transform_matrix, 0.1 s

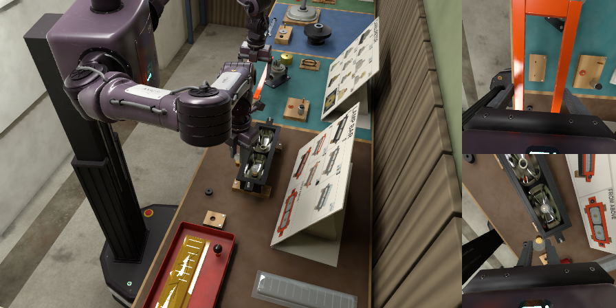R 385 -93 159, -1 0 -100, 82 -57 0, 24. L 423 356 158, 0 0 -100, 98 -21 0, 97. Base. Camera 416 -850 950, -5 69 -72, 100 7 0
right matrix: 0.567 0.824 -0.005 0.385 0.824 -0.567 -0.003 -0.093 -0.005 -0.003 -1.000 0.159; gripper: 0.024
left matrix: 0.213 0.977 -0.003 0.423 0.977 -0.213 0.001 0.356 0.000 -0.003 -1.000 0.158; gripper: 0.097
base: 0.000 0.000 0.000

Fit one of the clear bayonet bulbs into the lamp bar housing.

right matrix: 0.567 0.824 0.000 0.413 0.824 -0.567 0.003 -0.036 0.003 -0.001 -1.000 0.161; gripper: 0.019
left matrix: 0.213 0.977 -0.002 0.423 0.977 -0.213 0.001 0.356 0.000 -0.002 -1.000 0.158; gripper: 0.089
